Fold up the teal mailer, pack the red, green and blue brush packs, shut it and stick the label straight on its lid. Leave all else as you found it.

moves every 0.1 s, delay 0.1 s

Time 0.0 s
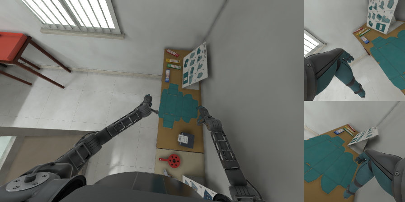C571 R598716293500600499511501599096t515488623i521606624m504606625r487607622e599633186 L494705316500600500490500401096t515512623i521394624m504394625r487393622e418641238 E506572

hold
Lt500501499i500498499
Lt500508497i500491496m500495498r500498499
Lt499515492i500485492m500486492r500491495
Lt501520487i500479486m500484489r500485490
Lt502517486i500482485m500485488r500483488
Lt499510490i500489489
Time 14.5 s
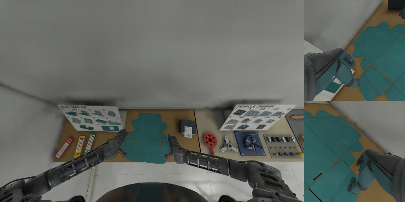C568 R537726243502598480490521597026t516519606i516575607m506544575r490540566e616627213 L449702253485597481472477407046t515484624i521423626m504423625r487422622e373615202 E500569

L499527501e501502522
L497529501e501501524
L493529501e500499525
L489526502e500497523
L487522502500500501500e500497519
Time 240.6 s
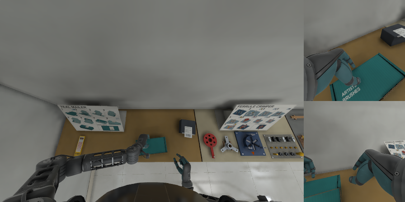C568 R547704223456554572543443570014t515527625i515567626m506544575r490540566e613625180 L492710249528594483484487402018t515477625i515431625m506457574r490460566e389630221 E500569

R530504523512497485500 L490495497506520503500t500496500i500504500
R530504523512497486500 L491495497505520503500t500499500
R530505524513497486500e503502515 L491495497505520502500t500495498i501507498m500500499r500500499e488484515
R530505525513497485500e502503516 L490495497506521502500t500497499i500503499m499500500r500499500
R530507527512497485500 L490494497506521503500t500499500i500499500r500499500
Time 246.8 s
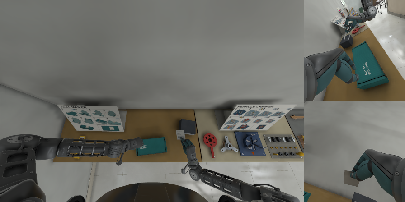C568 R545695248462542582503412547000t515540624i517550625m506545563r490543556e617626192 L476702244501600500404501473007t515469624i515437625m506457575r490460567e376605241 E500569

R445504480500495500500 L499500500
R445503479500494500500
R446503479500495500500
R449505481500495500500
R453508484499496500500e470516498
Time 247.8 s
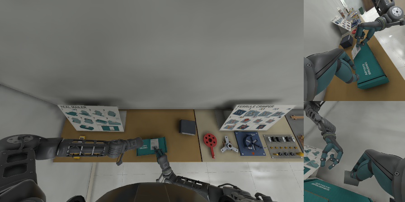C568 R504702235454542578499412547000t515540624i517550625m506545563r490543556e591641187 L476702244500600500404501473007t515469624i515437625m506457575r490460567e376605241 E500569

hold
R500500500
R500501500 L502500500
R501506499500500504500 L513501499
R502510497500500507500 L525503499
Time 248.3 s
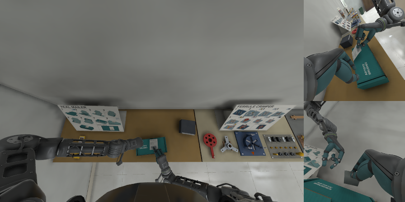C568 R504702235454542578499412547000t515540624i517550625m506545563r490543556e590641188 L476702244500600500404501473007t515469624i515437625m506457575r490460567e377606242 E500569

R501513496499500508500 L534504498
R501513495499500506500 L536504499
R501512495 L537504498
R501512494 L536505499
R501512494 L533507498
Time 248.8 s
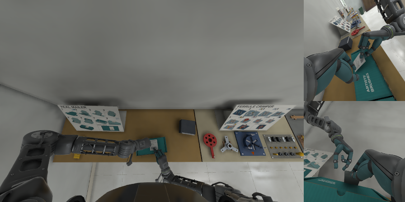C568 R505708233450538578508412548000t515540624i517550625m506545563r490543556e583643188 L493704243500600500404501473007t515469624i515437625m506457575r490460567e390617247 E500569

R500512495 L527510498e525516507
R500508497 L519513498
L512515498
L506511498
R500500500
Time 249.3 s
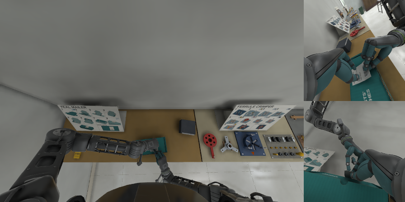C568 R505712231450538578508412548000t515540624i517550625m506545563r490543556e580644188 L504710242500600500404500473007t515469624i515437625m506457575r490460567e399624249 E500569

hold
hold
hold
R500499500t501505498i501494498 L500506499
R500498501t500501500i500499500 L500511498
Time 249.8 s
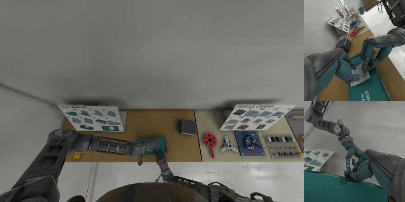C568 R505712231450538578508412548000t515540624i517551625m506545563r490543556e580644188 L504712242500600500404501473007t515469624i515437625m506457575r490460567e399624248 E500569

R500498501t500498500i500502500 L500514497
Rt500496500i499504500 L501511498
Rt501494499i499509499m500499503r500499502 L500511500
R499498499t502497499i499508500m500499505r500498506 L499510501
R500499498m500499504r500497507 L498510500
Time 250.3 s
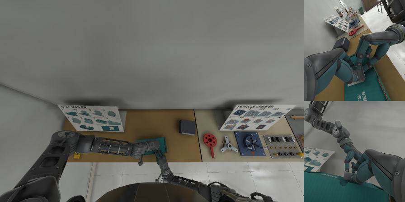C568 R505711232450538578508412548005t513531624i516558625m506544566r490542558e580644188 L504715241501600500404501473009t515471624i516438625m506457575r490460567e400626247 E500569

R500499497m500500507r500498506
Rt504502499m500500505r500500504 L497510500t500497500i499498501
Rm500500505r500500503 Lt500495499i500501500m500500499r500500499
Rt504503499 Lt501491498i501505499m500500497r500500497
Rm500500502 Lt501490498i501506499
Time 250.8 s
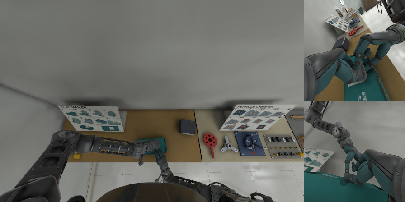C568 R505711232450538578507412548007t514529624i516560625m506543573r490540566e580644188 L505715241501600500404501473009t515472624i516438625m506457574r490460565e400626247 E500569

Rt504504500 Lm500500497r500500497
R500500497t504505500 Lm500500497r500500497
Rt504505500 Lt500493499i500504499m500500497r500500497
Lt500496499i500502499m500500497r500500497
Rt504504499 Lt500497500i500501500m500500497r500499498
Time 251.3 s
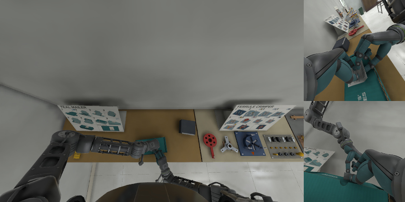C568 R505712231450538578507412548005t515532625i516560625m506543574r490540566e580644188 L505715241501600500404501473005t515468624i516440625m506456569r490460561e400626247 E500569

Lt500498500i500499500m500500499r500499500
Lt500499500m500500501r500500502
R500499498 Lm500500503
Rt501501500 Lr500500502
Rt498500500 Lm500500502r500500502
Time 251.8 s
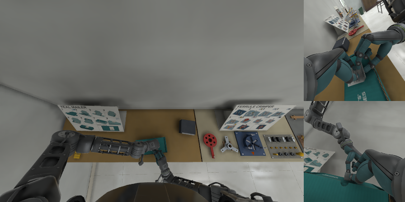C568 R505711231450538578508412548002t518534624i516560625m506543574r490540566e580644188 L505715241501600500404501473005t515468624i516439625m507456570r490459562e400626247 E500569

Lt500499500i500501500
Rt498499500 Lt500497500i500502500m499500500r499500500
Lm500500499r500500498
R501499496 Lm500500498
R502499490 Lt500498500i500501500
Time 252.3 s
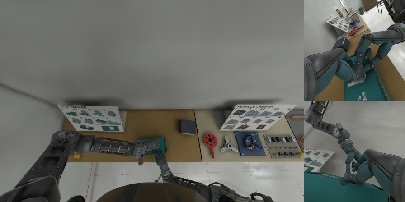C568 R505711231450538578508412548003t516533624i516560625m506543574r490540566e580644187 L505715241501600500404501473005t515468624i516439625m506456570r490459562e400626247 E500569

R507497484 Lt500499500
R515494482 Li500499500m500500501r500500501
R529491485e527491496 Lt499500500
R544489488500499498500e541486499 Lm500500502r500500502
R555488493501497496500t499488500i499513500 Lt500501500
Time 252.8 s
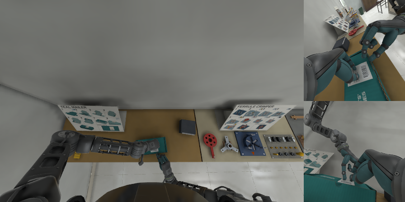C568 R515708223450539577507413548003t515533624i516560625m506543574r490540566e590640185 L505715241501600500404501473005t515467624i516439625m507456570r490459562e400626247 E500569

R559489495501496495500
R555491497501496494500 Lt500498500i500502500
R548492497501496495500 Lt500495499i500504499m500500499r500500499
R534494497501497496500 Lt501493499i501506499m500500497r500500497
Li501505499
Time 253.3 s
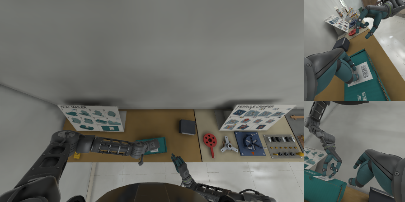C568 R541703221448543574495412547022t514521624i515573625m506543574r490540566e611629186 L505715241501600500404501473004t515468624i516441624m507456569r490459561e400626247 E500569

R503500500 Lt500494499i500503499m500500497r500500497
Lt500496499i500501499m500500497r500499498
Lt500498500i499500500m500500499
L497509500t500499500i500499500m500500501r500500501
L497503500t500498500i500501500m500500502
L496496501
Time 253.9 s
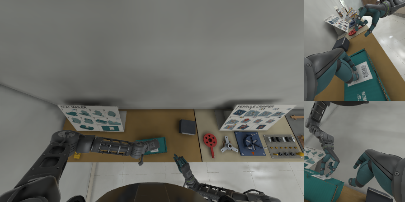C568 R541704221449542575495412547022t514521624i515573625m506543574r490540566e611629186 L504715241500600500404500473003t515466623i516440624m507456568r490459560e400626247 E500569

L497492508r500500501
L497492516t500504501i500496501m499500506r500501506
L498499518i499496501
L498503512e502495508
hold
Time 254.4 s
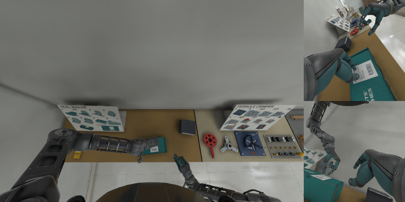C568 R541703221449542575495412547022t514521624i515573625m506543574r490540566e611629186 L503713247500600500404500473007t515469624i516437625m506457573r490460566e399623250 E500569

L500501501m500500501
hold
L500500500
R500500500 L499501501
L499503502
L500507501
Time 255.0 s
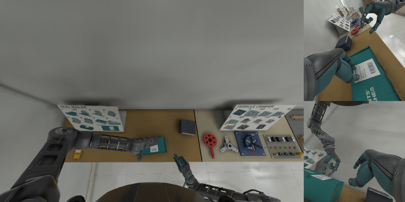C568 R541703221449542575495412547022t514521624i515573625m506543574r490540566e611629186 L502714248501600500404501473008t515469624i515437625m506457574r490460566e399623251 E500569

L501508500
L500506499
L499504499t500499500
L499498498
L499493494i500499501
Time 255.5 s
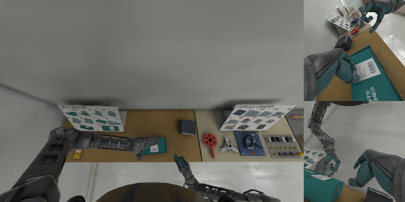C568 R541704221449542575495412547022t514521624i515573625m506543574r490540566e611629186 L503714248500600500404500473008t515470624i515437625m506457574r490460566e400623250 E500569

L501492485
L503495477
L504499471
L503501473i500501499
L502504479e502508490
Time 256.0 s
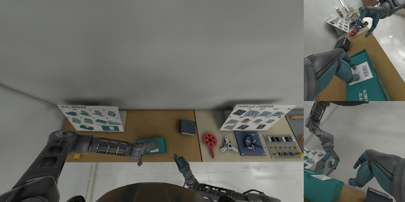C568 R541703221449542575495412547022t514521624i515573625m506543574r490540566e611629186 L504712237500600500404501473008t515470624i515437626m506457574r490460566e398626245 E500569

L501507487
L501509494
L500509498
hold
hold
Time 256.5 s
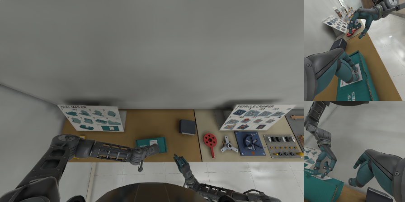C568 R541703221449542575495412547022t514521624i515573625m506543574r490540566e611629186 L504715233501600500404501473008t515470624i516438625m506457574r490460566e400628243 E500569

L500503500
hold
Lt501499500
Li499499501
hold
L499496500i499498501
L498487500t501500500i499496501
L491479498t500512500i499486500
L479477496i500488499
